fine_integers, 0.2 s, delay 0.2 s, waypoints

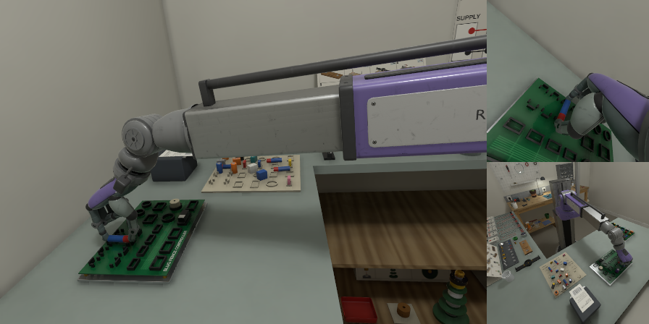R 832 75 40, -1 0 -100, 98 21 -1, 23, tips 16 16 122, 15 76 123, 7 33 70, -8 28 64, -17 31 56. Base. Camera 380 432 376, 37 -85 -38, -93 -36 -10
83186,7532,4037,-19651,-24381,131,2292,1577,1627,12207,1495,7561,12285,691,3278,7006,-818,2834,6401,-1734,3067,5617,0,0,0

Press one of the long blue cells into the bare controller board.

83059,7493,3967,-19656,-24377,132,2596,1498,1467,12213,1580,7699,12288,687,3246,7069,-910,2833,6398,-1663,3079,5729,12,12,0
